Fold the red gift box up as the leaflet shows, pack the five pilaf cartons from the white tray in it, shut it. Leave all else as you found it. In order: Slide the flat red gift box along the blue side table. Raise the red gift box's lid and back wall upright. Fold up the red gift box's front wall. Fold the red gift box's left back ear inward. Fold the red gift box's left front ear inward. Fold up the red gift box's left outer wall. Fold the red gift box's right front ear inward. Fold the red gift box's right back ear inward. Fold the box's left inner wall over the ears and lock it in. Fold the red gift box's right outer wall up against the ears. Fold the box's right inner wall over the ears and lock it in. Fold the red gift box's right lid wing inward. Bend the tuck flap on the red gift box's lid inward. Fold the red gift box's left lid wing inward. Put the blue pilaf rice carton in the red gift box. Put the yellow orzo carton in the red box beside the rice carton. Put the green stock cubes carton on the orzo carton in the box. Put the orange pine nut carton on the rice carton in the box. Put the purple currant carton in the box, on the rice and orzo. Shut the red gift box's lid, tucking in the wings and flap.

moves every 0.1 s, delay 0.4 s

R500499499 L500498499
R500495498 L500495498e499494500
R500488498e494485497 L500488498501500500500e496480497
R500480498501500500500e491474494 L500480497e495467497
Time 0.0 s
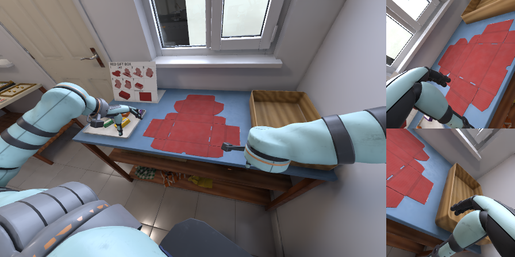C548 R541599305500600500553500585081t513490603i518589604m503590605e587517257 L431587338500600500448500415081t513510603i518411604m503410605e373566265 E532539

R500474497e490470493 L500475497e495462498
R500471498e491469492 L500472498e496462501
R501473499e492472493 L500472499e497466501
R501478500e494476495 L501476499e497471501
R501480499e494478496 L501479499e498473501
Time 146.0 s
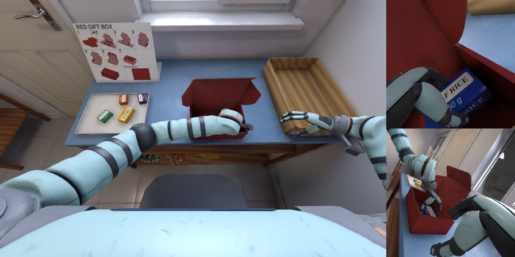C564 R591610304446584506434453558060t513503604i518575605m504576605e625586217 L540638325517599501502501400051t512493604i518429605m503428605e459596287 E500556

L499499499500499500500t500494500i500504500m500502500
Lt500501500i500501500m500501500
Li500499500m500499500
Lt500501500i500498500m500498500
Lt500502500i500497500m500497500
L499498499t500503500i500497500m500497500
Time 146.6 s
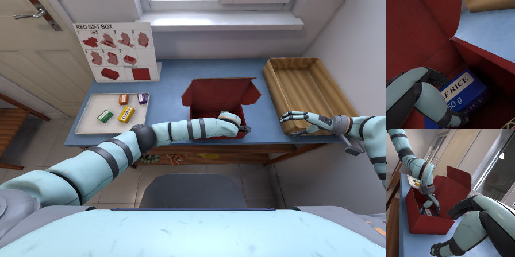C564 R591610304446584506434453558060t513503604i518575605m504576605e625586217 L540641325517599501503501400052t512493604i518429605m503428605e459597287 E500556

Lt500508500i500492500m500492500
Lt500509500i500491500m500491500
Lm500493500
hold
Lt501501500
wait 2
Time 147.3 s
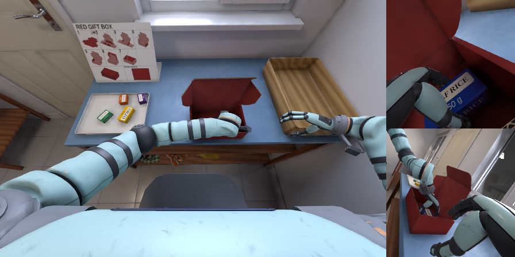C564 R591610304446584506434453558060t513503604i518575605m504576605e625586218 L540641325517599501503500400069t512501604i518420605m503420606e459597287 E500556

hold
L499497499
L499493499
L499484499
L499473499
L497465497500499500500e500495504
L493462492500497500500e500498502
L483465487500494500500
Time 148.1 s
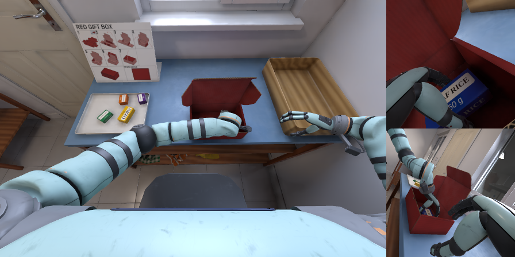C564 R591610304446584506434453558060t513503604i518575605m504576605e625586217 L540640325517599501503501400075t513505604i518417605m503417606e459597287 E500556

L471474483499490501500
L460483484499488501500
L452492487500487502500
L448498490500486502500e484527469
L447499491499485502500e485524468
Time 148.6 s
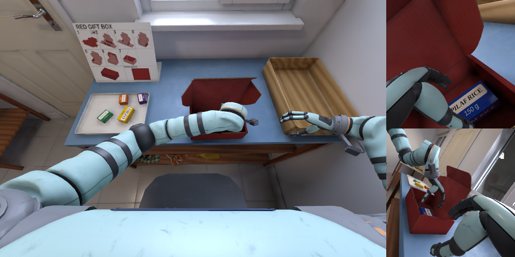C564 R591610304446584506434453558060t513503604i518575605m504576605e624586217 L536623322517598502508500400075t513505604i518417605m503417606e458597287 E500556

L446500492499485502500
L446500494499486502500
L446500495499486502500
L446500496499485502500e496514466
L446501500499485502500e496510472
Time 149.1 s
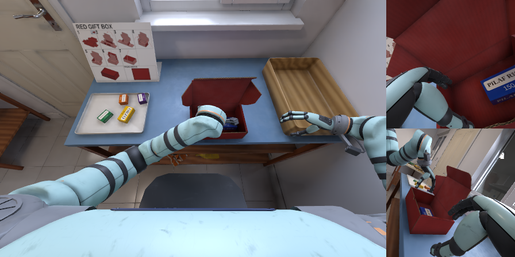C564 R591610304446584506434453558060t513503604i518575605m504576605e625586218 L511618316515599504532499405075t513505604i518417605m503417606e450612272 E500556

L447502506499486502500
L447503511499486502500
L448503516499485502500
L449504518499485502500e480498507
L450504518500486502500e476496510
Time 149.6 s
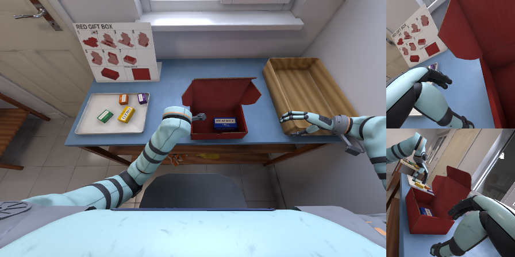C564 R591610304446584506434453558060t513503604i518575605m504576605e625586218 L482618315513599506556498417075t513505604i518417605m503417606e445620254 E500556

L450503519500486502500e477495509
L450502519500486502500e478494510
L450503518500486502500e477492511
L449503518499486501500e476491512
L451505518499486501500e476490512
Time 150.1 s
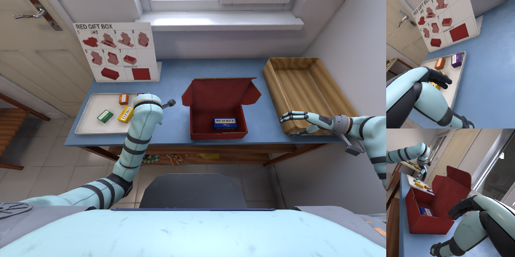C564 R591610304446584506434453558060t513503604i518575605m504576605e625586218 L454621324508599507576498435075t513505604i518417605m503417606e435620254 E500556

L454508517500486502500e475489510
L462511514500488502500
L474511509500492501500
L486508504501495500500
L494503501501498500500
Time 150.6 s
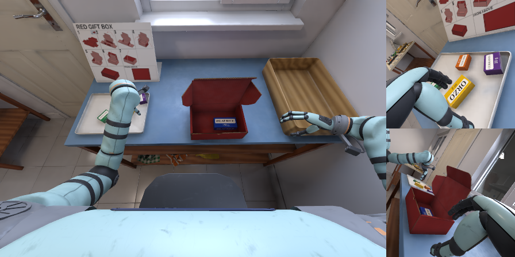C564 R591610304446584506434453558060t513503604i518575605m504576605e625586218 L427623334504600506590499457075t513505604i518417605m503417606e423616261 E500556

hold
hold
hold
hold
L500499499
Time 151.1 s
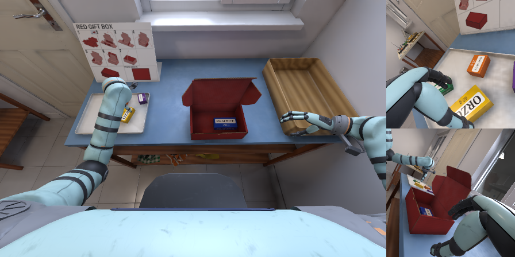C564 R591610304446584506434453558060t513503604i518575605m504576605e625586218 L415628339502600507595500470075t513505604i518417605m503417606e416612263 E500556

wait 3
L500506499t500494500i500505500m500504500
L500513500
L499520500i500505500m500504500
L499524500t500495500i500505500m500505500e488497497
L499520500t500494500i500505500
L499514499t500494500i500505500m500505500
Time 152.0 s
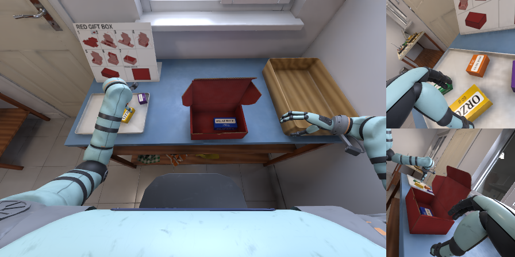C564 R591610304446584506434453558060t513503604i518575605m504576605e625586218 L415630339502600507595501470074t513504604i518418605m503417606e415612262 E500556

L499507499t500495500i500505500m500505500
L500502499t500495500i500505500m500505500
Lt500495500i500505500m500505500
Lt500495500i500505500m500505500
Lt500496500i500505500m500505500
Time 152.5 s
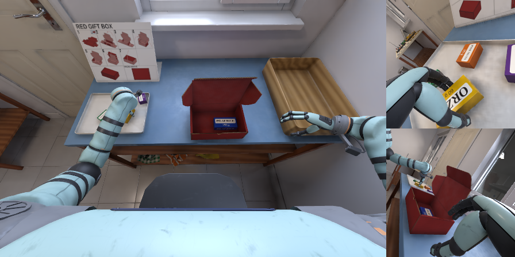C564 R591610304446584506434453558060t513503604i518575605m504576605e625586218 L415640340501600507595501470058t513495604i518426605m503424606e411611260 E500556

Lt500496500i500505500m500505500
Lt500501500i499500500m500505500
Lt500499500i500501500m500501500
Lt500494499i500503499m500501499
Lt500489499i500506499m500502499
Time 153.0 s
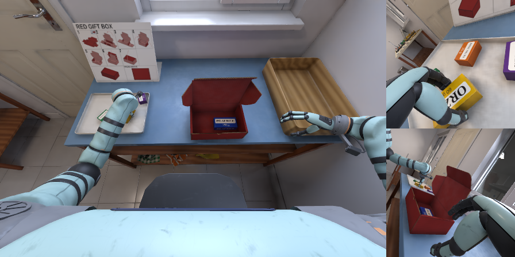C564 R591610304446584506434453558060t513503604i518575605m504576605e625586218 L415642339502600507595501470044t513488604i518433605m503432606e411612260 E500556

Lt500488499i500507499m500503499
L499497500
L499492499t501489498i500508499m500505499
L500487499
L504478497500502500500
